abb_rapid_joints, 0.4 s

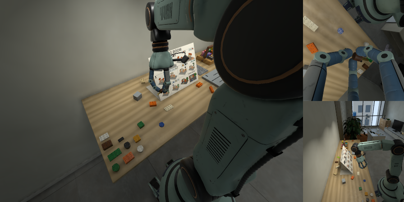R joints 18 -3 100 4 97 -124, 285 -80 1215, -35 14 -93, -23 95 23, 12, tips 0 -11 145, 14 6 146, -14 7 145. Torso joints 281. Base. Head -36 49. Camera 35 163 1529, 53 -39 -75, -59 -80 0
MoveAbsJ [18.0,-2.6,99.8,3.5,97.5,-124.3], vmax, fine, tool0;
g_MoveTo 11.6;
Set_thumb [0.0,-10.7,144.7];
Set_index [13.7,6.2,145.7];
Set_middle [-14.1,6.6,145.3];
Set_torso [281.3];
Set_base [0.0,0.0,0.0];
Set_head [-36.5,48.7];

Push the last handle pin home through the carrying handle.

g_MoveTo 0.0;
Set_thumb [0.0,-10.5,144.3];
Set_index [9.2,5.7,143.7];
Set_middle [-9.5,5.7,143.5];
Set_base [0.0,-16.2,0.0];
Set_head [-36.4,48.7];
